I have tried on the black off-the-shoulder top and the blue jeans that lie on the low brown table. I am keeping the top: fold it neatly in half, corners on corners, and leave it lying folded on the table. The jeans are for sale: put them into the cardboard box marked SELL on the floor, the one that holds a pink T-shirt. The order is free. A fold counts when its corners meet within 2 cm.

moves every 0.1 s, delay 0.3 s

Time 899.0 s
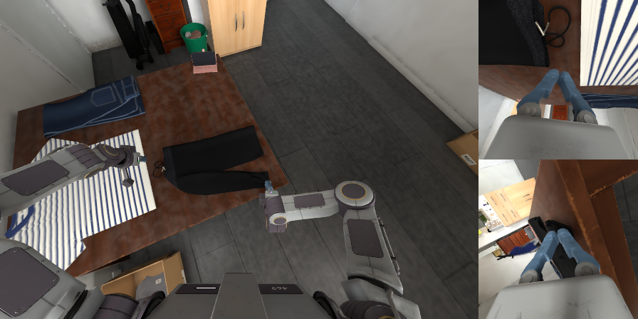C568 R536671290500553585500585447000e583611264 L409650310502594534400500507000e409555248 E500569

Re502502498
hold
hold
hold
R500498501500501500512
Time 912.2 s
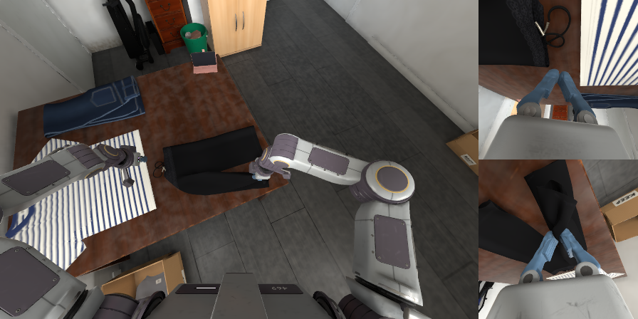C568 R521655295479598500500500400003e579584270 L409650310502594534400500507000e409555248 E500569

hold
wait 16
R501503495
R501507489
R503511484
R503513481
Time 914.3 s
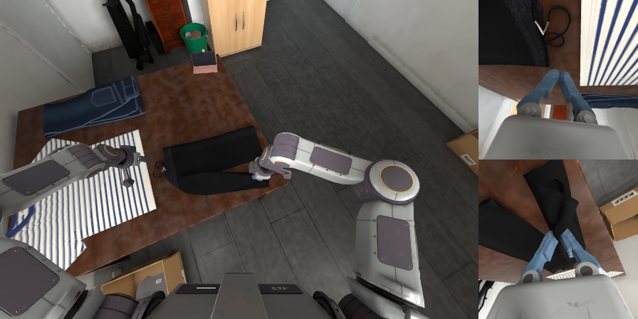C568 R521653294479598500500500400003e580582270 L409650310502594534400500507000e409555248 E500569

R504515481
R504515483
R503514488
R502512492
R501508496
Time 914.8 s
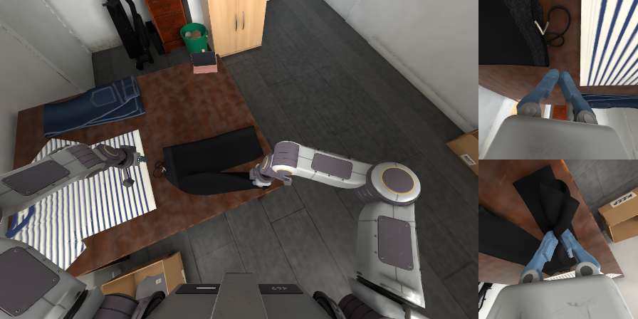C568 R521657288479598500500500400003e582584269 L409650310502594534400500507000e409555248 E500569

hold
hold
hold
hold
hold
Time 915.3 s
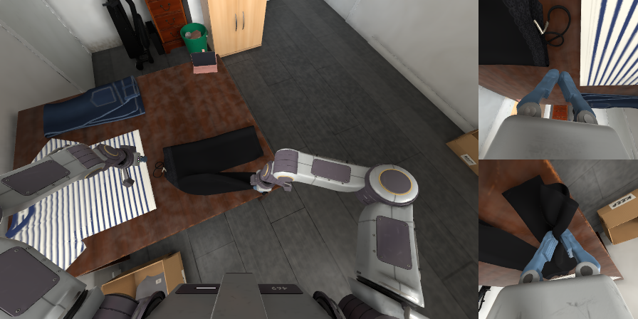C568 R522661285479598500500500400003e584587269 L409650310502594534400500507000e409555248 E500569

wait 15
R501501500
R501504500498500500500
R502507501496500500500
R501509506492500500500
R501510512488500500500
R501511519485500499500
R500512525482500499500
R500514528481500500500
